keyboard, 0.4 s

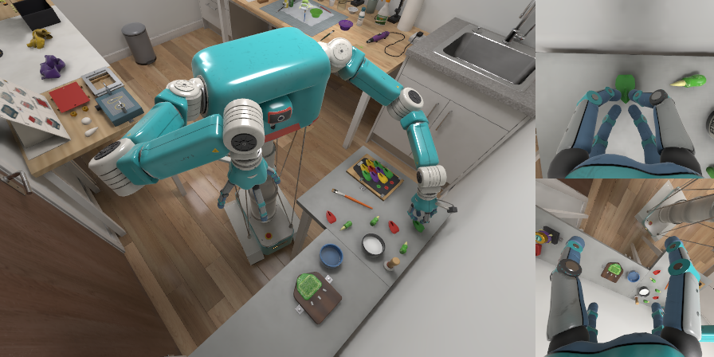R -38 526 309, 0 100 0, 89 0 46, 126, tips 0 -73 123, 72 0 123, 0 72 123, -72 0 123. L 590 906 422, 23 94 -26, -7 -25 -97, 19, tips 0 16 123, 16 0 123, 0 -16 123, -16 0 123. Base. Camera 965, 1 83 55, 100 -1 0

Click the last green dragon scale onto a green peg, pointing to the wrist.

L> d4 f20 s6 q1
